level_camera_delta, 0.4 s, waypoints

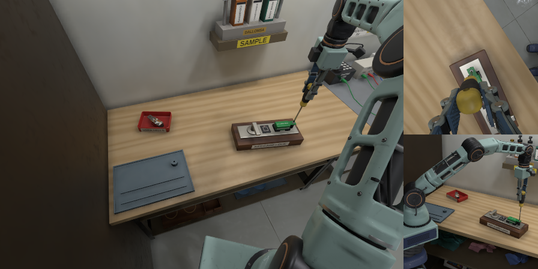R 404 473 593, 3 100 1, -6 1 -100, 31. Base. Head 12 51. Camera 735, 0 78 63, 100 0 0

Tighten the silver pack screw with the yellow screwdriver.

R500504502500563500469 B500500500 E499500
